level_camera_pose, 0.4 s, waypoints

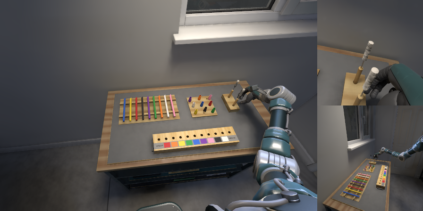R 462 617 518, -28 95 14, 26 -6 96, 22, tips 15 29 123, 24 66 125, 6 66 125, -10 40 66, -22 39 59. Base. Head -10 52. Camera 715, 0 79 61, 100 0 0
R616654380472595514526494596022t500500500i500500500m500500500r500500500l500500500 B500500500 E500500

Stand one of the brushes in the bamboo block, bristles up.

R612655381472595514526494596026t500497500i500502500m500501500r500500501l500501501
